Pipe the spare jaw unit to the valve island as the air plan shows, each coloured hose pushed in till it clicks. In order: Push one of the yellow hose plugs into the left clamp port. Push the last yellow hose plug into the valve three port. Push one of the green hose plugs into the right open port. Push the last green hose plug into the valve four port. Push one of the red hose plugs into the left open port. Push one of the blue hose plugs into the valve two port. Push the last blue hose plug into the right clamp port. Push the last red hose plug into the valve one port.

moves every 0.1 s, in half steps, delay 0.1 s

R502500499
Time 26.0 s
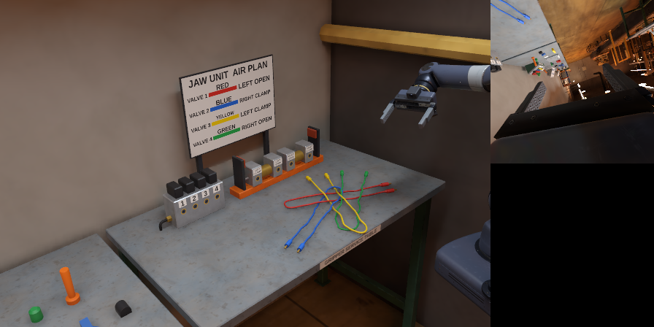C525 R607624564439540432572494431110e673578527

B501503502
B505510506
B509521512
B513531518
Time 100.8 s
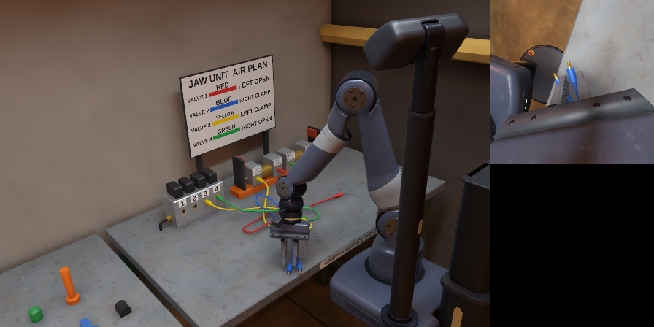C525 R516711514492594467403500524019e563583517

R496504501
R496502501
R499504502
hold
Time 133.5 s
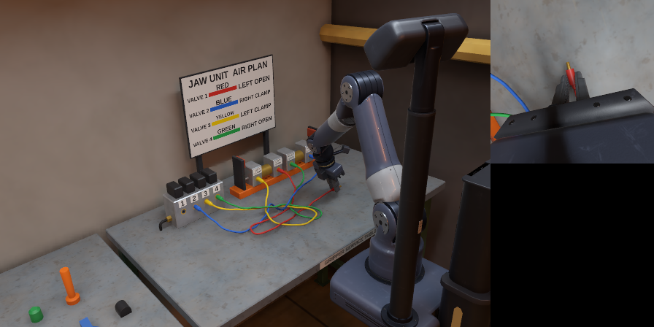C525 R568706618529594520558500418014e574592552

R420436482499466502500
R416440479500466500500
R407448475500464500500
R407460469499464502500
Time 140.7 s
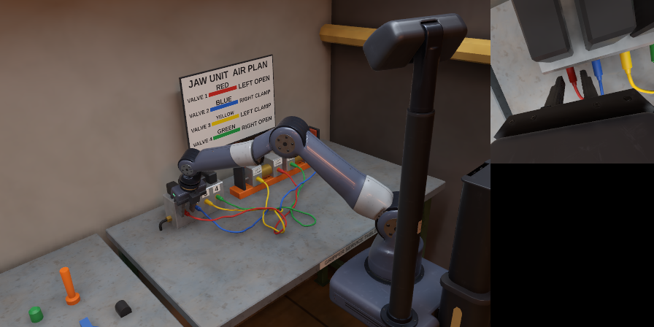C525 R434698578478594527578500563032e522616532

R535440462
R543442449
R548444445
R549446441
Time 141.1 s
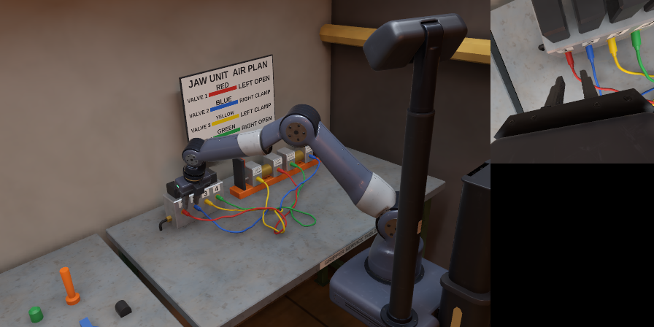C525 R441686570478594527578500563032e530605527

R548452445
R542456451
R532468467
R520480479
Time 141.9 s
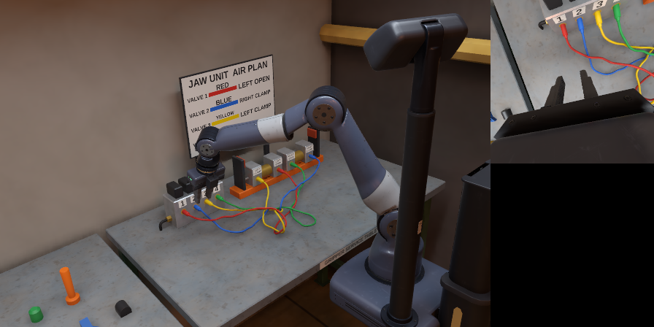C525 R453673555478594527578500563032e544592518

hold
hold
hold
hold
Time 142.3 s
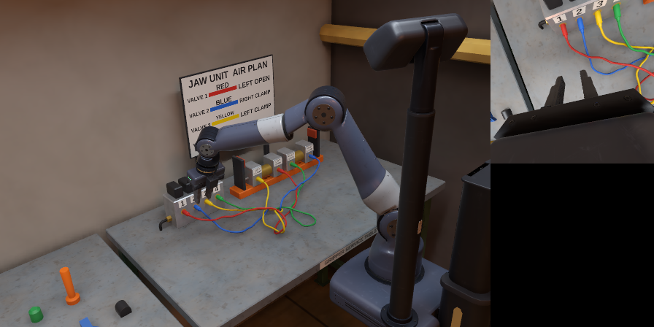C525 R453673555478594527578500563032e544592518

hold
hold
hold
hold
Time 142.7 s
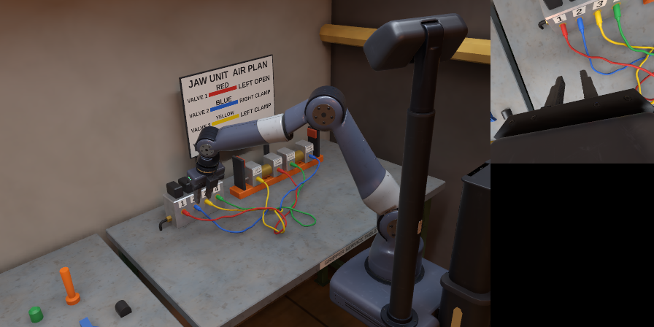C525 R453673555478594527578500563032e544592518

done
